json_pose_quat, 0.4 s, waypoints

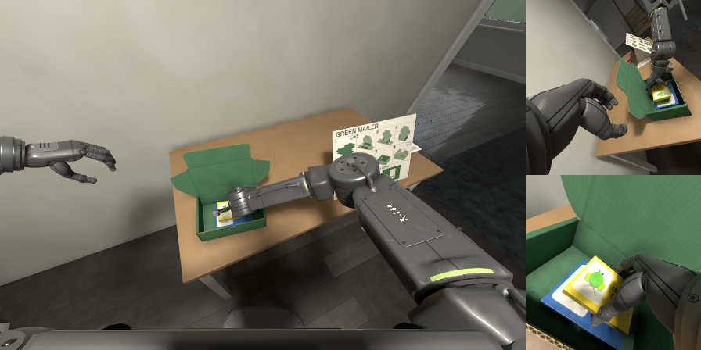R 487 119 58, -4 13 -99, 96 26 0, 76, tips 13 -9 104, 17 79 106, 4 80 105, -10 79 102, -24 75 92. L 416 393 343, 17 -20 -97, -62 74 -26, 36, tips 13 -15 104, 18 -63 105, 4 -63 105, -11 -64 102, -23 -66 92. Base. Head 0 49. Camera 132 3 661, 66 0 -75, 0 -100 0
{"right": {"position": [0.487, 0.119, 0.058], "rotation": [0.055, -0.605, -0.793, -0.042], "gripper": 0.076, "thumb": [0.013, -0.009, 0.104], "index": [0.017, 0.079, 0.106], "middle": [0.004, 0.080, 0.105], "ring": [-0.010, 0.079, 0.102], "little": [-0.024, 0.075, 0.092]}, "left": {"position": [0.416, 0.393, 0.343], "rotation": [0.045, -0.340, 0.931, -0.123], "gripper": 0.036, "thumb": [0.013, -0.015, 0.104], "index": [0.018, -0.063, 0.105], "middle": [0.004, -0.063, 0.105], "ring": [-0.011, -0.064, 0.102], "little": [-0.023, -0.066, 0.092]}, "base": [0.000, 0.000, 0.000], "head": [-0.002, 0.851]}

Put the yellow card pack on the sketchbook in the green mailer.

{"right": {"position": [0.486, 0.119, 0.030], "rotation": [0.055, -0.605, -0.793, -0.044], "gripper": 0.061, "thumb": [0.012, 0.004, 0.107], "index": [0.017, 0.070, 0.106], "middle": [0.004, 0.078, 0.105], "ring": [-0.010, 0.077, 0.102], "little": [-0.024, 0.076, 0.091]}, "left": {"thumb": [0.013, -0.014, 0.104], "index": [0.017, -0.063, 0.105], "ring": [-0.011, -0.063, 0.102]}}
